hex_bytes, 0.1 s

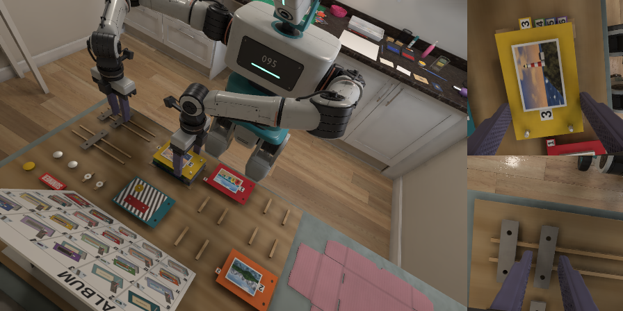R -264 639 596, -1 100 1, 88 1 -48, 36. L -9 623 422, 0 100 -1, 48 1 88, 95. Camera 684, 18 78 59, 97 -23 0

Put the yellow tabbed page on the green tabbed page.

8027FC842800800800B7F8007F983580080080055D
